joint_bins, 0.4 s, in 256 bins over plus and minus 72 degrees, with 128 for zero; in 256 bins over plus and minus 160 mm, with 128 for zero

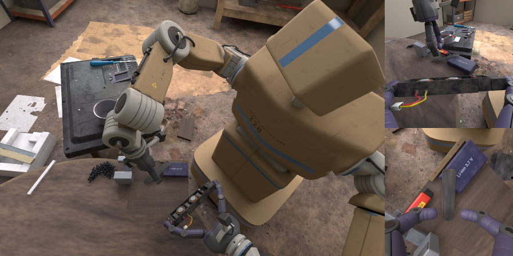R joints 145 8 -123 66 -73 52 57, 523 -153 545, -17 17 -97, 3 99 17, 32, tips 0 -25 130, 0 24 131. L joints 86 26 -40 99 -69 10 153, 492 -3 585, 1 -91 -40, -100 -1 0, 126, tips 0 88 137, 0 -85 138. Torso joints 12. Camera 624 52 1121, -45 -37 -82, -76 64 13

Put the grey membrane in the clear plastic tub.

128 126 128 129 127 127 129 54 128 131 127 128 123 127 128 128 128 128 128 128 128 255 128 128 128 128 128 128 128
